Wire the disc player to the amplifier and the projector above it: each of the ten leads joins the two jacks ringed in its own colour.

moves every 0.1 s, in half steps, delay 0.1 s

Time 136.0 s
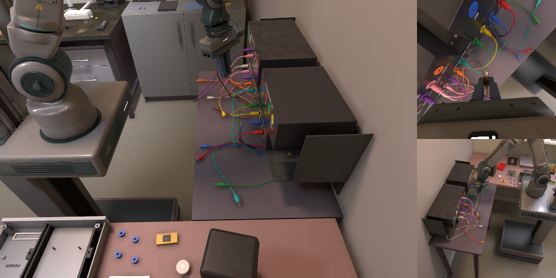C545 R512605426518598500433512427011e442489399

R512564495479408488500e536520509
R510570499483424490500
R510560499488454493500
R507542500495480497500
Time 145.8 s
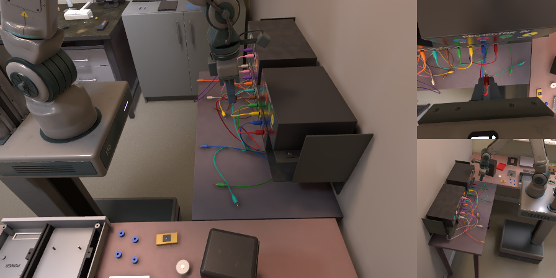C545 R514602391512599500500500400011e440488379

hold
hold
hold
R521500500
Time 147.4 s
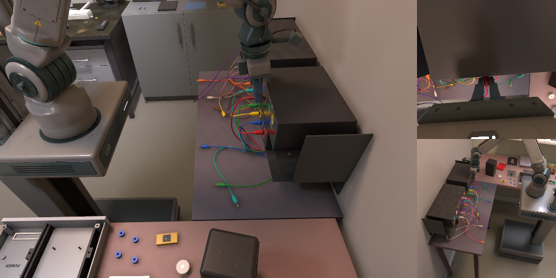C545 R532602391512599499500499400011e453496375

R521498500
hold
R519500499
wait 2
R510500499
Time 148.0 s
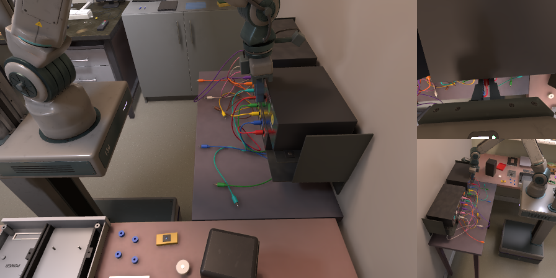C545 R532602391511599499500499400011e455497375

R503498499501500494515
R502498501500500496500
R500500500
hold
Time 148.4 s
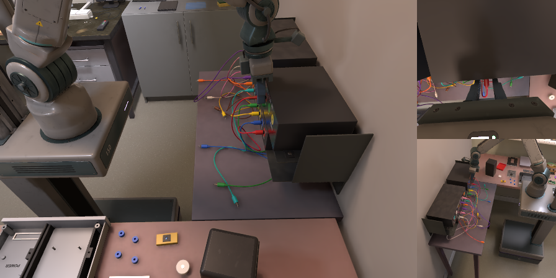C545 R533602391512599500500500400026e454496375

R496498500
R482494499
R461490496500502500500
R430482485500508500500
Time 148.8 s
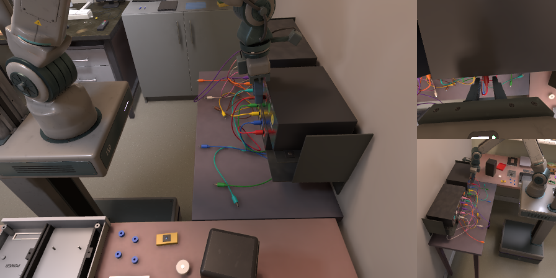C545 R530602391513599499500499400026e452495375

R410478469502518501500
R414480448507548504500
R438488432510578506503
R463496428511598509500
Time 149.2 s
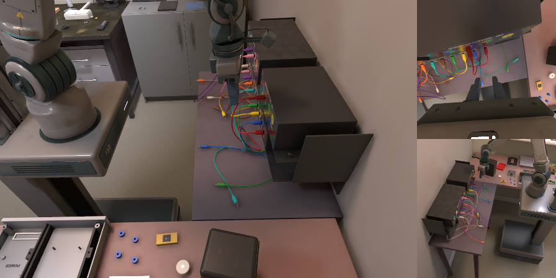C545 R514598383512599500476502403026e439487376

R477502431510604510500
R484512435508604509500
R487522439507604508500
R487536446505604507500
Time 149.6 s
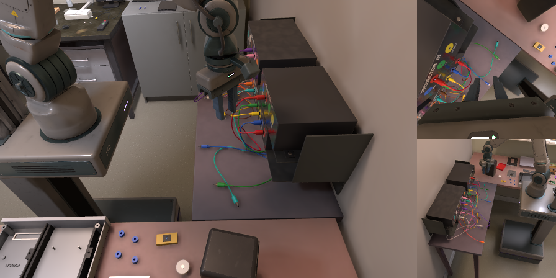C545 R509599369506600500417505444029e436486375

R489548455504606509500
R491560467501606510500
R496564475499604509500
R497566485498604508500
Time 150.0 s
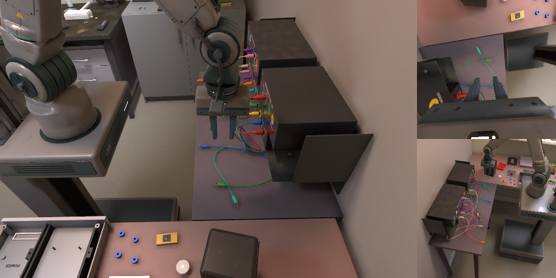C545 R507609361500600500401500516029e443490374

R497566489498606508500
R499568495498606508500
R499568497495604509500e560540528
R498570499492604509500e563544534
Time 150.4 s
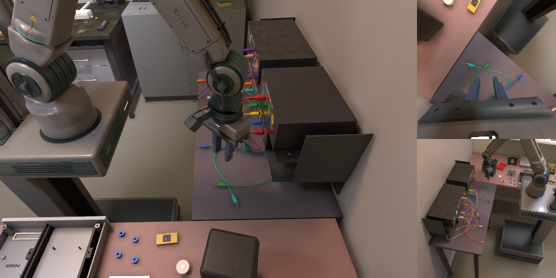C545 R506623359494600501439496579029e455496375

R499574502492602509500e564550533
R500584500492586507500e564556521
R500590500493564505500e561562510
R498574499496536502500e546550501
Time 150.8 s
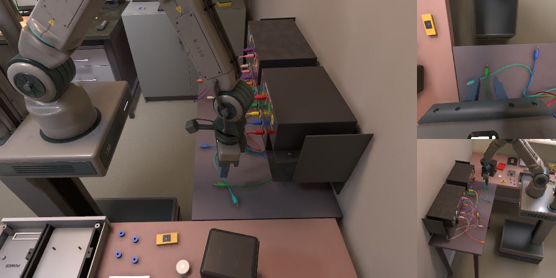C545 R506637359489599501495498600029e468507381

R498548499
R500520500
hold
R500500500500500500500
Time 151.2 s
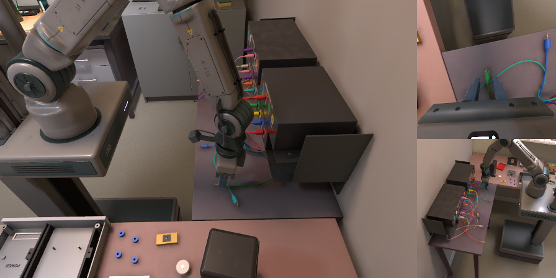C545 R506648359488599501511500599029e475514381

hold
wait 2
R499508502500500500495
R498518503499502497500
R498526503
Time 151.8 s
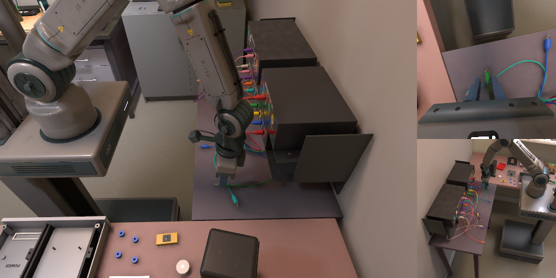C545 R506649359488599501511500599024e475515381

R497526501
R498522499
R498516499
R500508500
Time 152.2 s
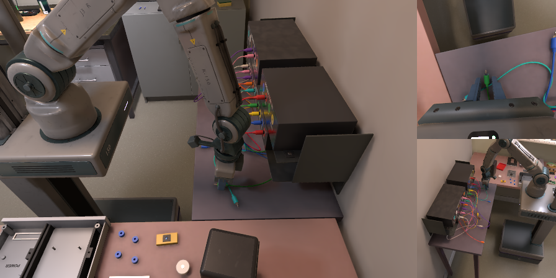C545 R506654359489599501512500599024e477518380

R500504500
hold
hold
R499500502500500500476
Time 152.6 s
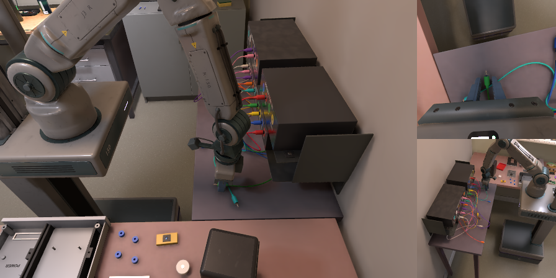C545 R506655359490599501512500599024e478519380

hold
R500500500
hold
hold
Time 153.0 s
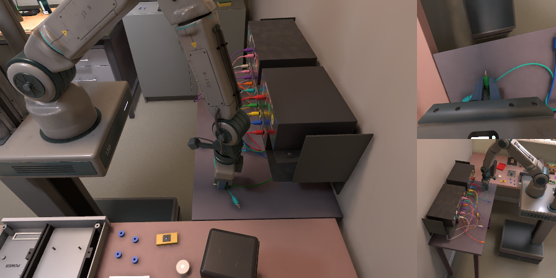C545 R506655359490599501512500599011e478519380

hold
R500482500
R500460500
R500424500
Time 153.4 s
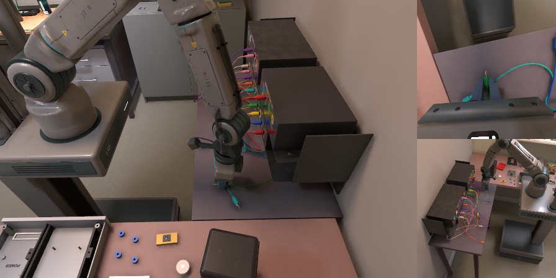C545 R506654359490599501512500599011e477518380

R498396499
R500378500
R500372500499502502500
R502372501499506502500
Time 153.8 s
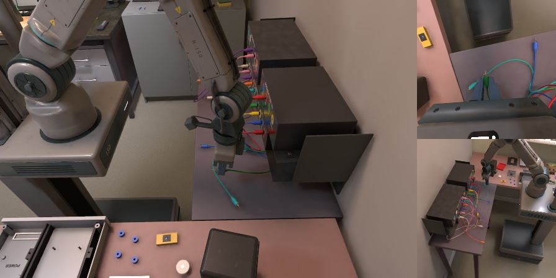C545 R506638359490599501512500599011e466505384

R502378501498514499500
R501404503495546497500
R501436505493582496500
R502458508492602493500
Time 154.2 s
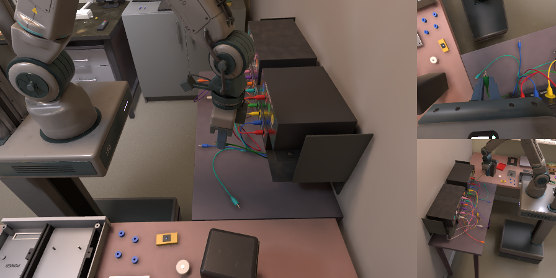C545 R506610360491600501527502596011e452494388

R502466508493604492500
R501468510495604493500e477488533
R504470514498606492500e480492535
R505474519500606493500
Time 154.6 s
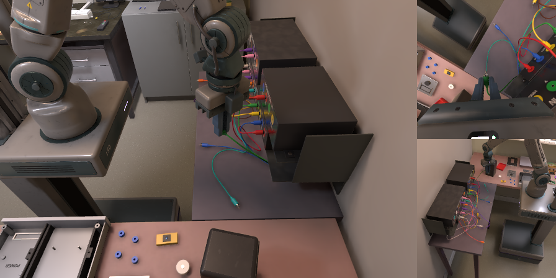C545 R506603361496600500579503561011e446490393

R504476521500604493500
R505480524502604492500
R507486527502604492500
R507492532504606493500
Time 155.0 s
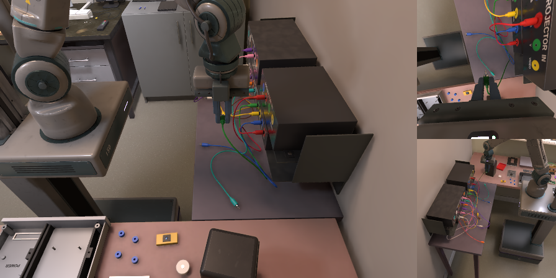C545 R507597366503600501598497482011e442489400

R507496532507606492500
R507500532508604491500
R510502531509604492500
R515504534509598492500
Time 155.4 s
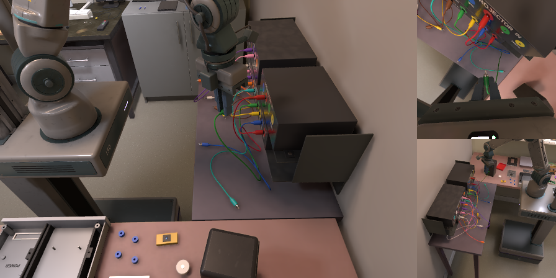C545 R509596372509600501559495420011e439489407

R519508534510586494500
R523514525507556495500
R525516512504526498500
R517510503501508498500
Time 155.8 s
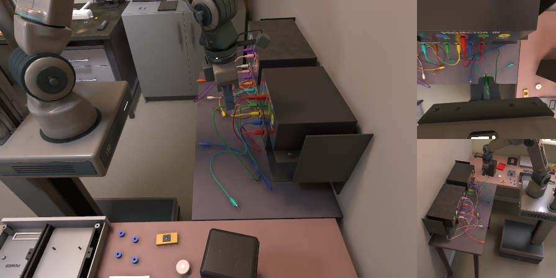C545 R512598379514599500505499400011e440492416

hold
R499498502500500500500
hold
hold
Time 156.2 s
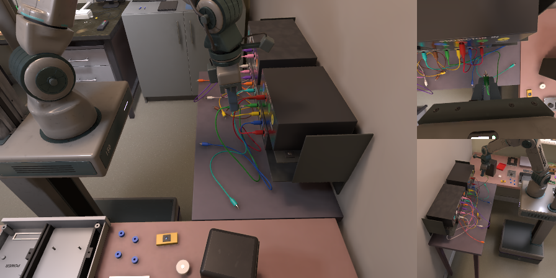C545 R515599379515599500501500400011e442493417

hold
hold
R521504500
R541508501
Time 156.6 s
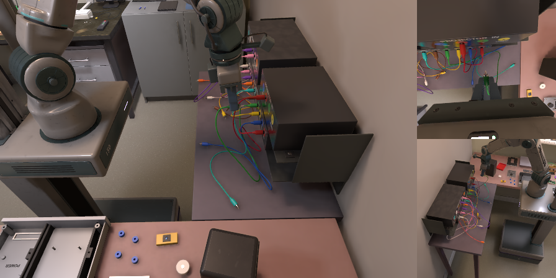C545 R515599379514599500501500400011e442493417

R559510502500502500500
R563508502501502498500e548536514
R553504500
R537504500
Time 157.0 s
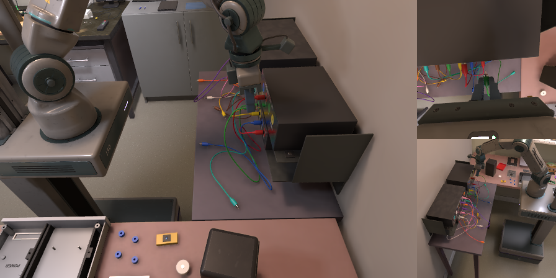C545 R527601380515599500500500400011e451499419

R522500501
R514500499
R513498501
R514498499
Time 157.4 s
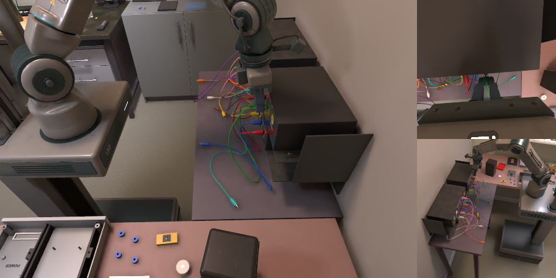C545 R531601380515599500500500400011e455503419

R519498499
R522498499
R521498500
R519498499
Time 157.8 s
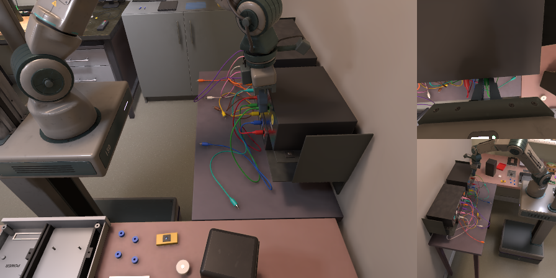C545 R533601380513599500500500400011e457504419

hold
hold
R510498499
R503498499499500495515
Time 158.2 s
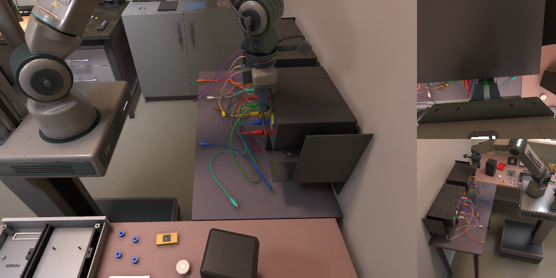C545 R533601380512599500500500400011e458505419

R500498500
hold
hold
R498500499
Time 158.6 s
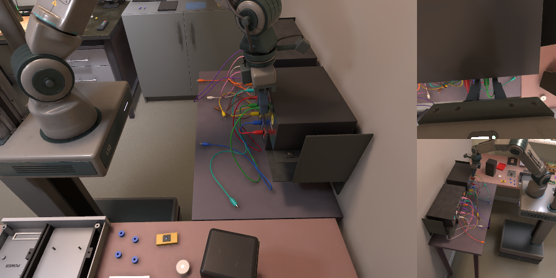C545 R533601380514599500500500400026e456504420

R482496499
R458492501500498500500
R423486509498490499500
R398486517497478501500
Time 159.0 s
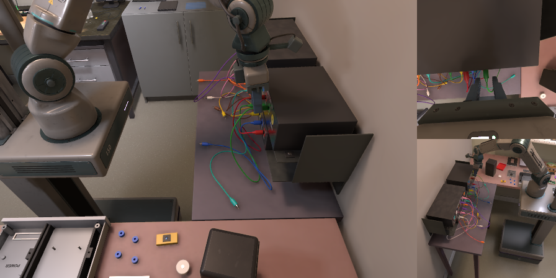C545 R527600380515599500501500400026e453501419

R396490532493448505500
R413498542489416507503
R433506549488398509500
R443510550490392510500
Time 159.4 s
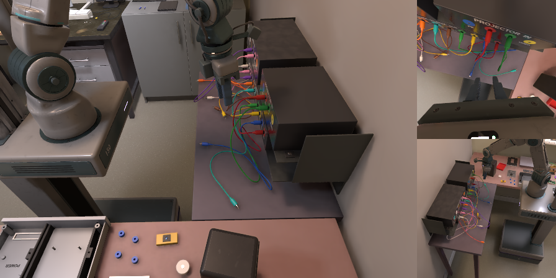C545 R508599387512599500543495410029e436490415

R451522548492392509500
R458534545492392509500
R467550537495392509500
R474558529497390510500
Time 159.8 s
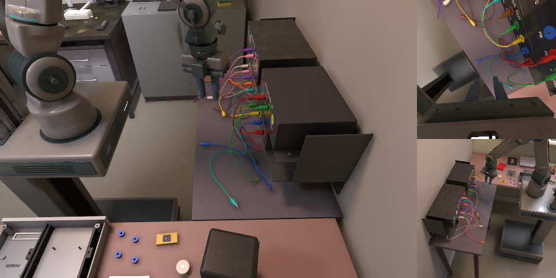C545 R498604397505600500594495466029e431487410

R480566519498390508500
R486568513500392507500
R491572508502392508500
R494572506502390508500
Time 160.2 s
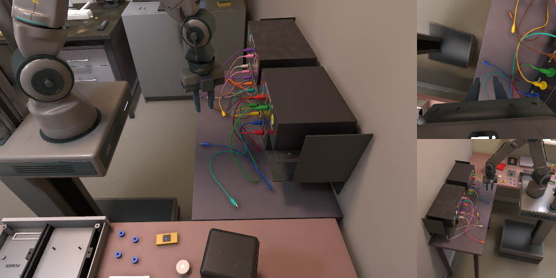C545 R494618401499600501591501542029e439490409

R498574503505390507500
R499576502508394507500
R500584500508410507500
R499590502506430506500
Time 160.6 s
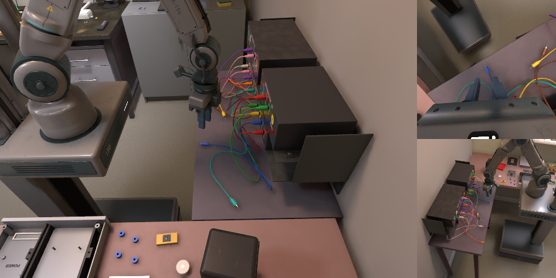C545 R494632401493600501544502590029e454497405

R499574502503460502500
R498550499
R499522497
hold
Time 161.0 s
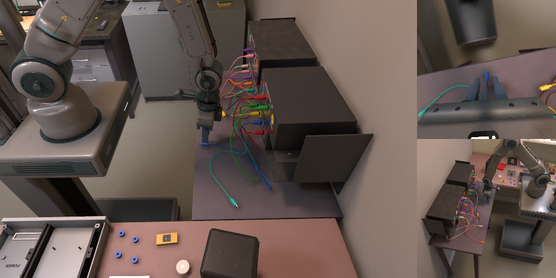C545 R494648401490600501512500599029e466507402

hold
hold
R500500500
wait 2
R500510500501500503495
R502522501501502503500
R502530501500504504500
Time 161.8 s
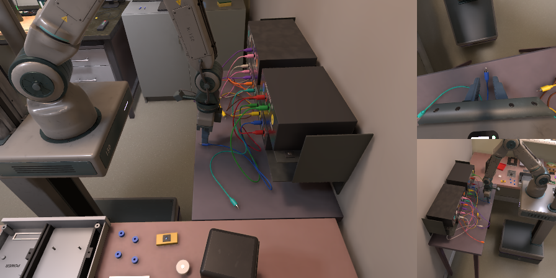C545 R494648401490600501513500599024e468508402

R500532500
R498528499
R498520499
R498510499
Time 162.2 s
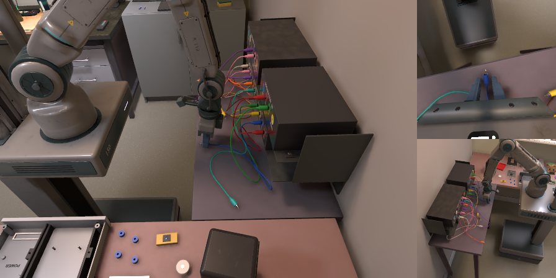C545 R494655401488599501514501599024e472513402

R497504501
R500502500
hold
R500500500500500500476
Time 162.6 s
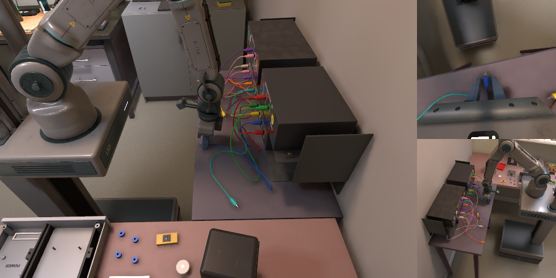C545 R494656401488599501514500599024e473514402

hold
hold
hold
hold
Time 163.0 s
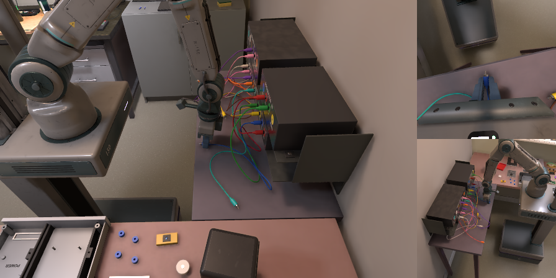C545 R494656401488599501514500599011e473514402

hold
R500480500
R500456500
R500418500
R501390498e422426508
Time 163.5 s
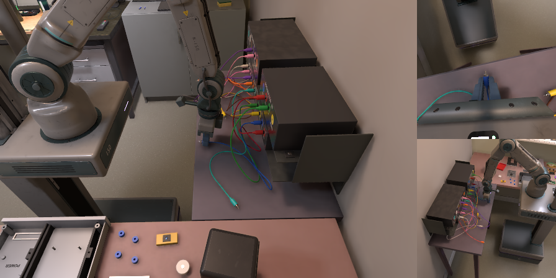C545 R494652402488599501514500599011e471511402

R500370500
R500364500500498500500
R501366498500488500500
R503376499503472499500
